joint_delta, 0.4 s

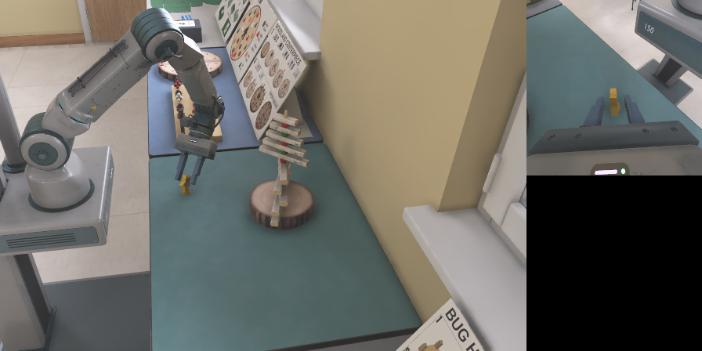R joints 1 45 32 116 -41 78 3, 385 55 50, -38 -60 -70, -84 54 0, 37. Torso joints 410. Camera 384 -1112 910, 15 79 -59, 98 -18 2

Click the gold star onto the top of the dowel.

R499507495505492489505489
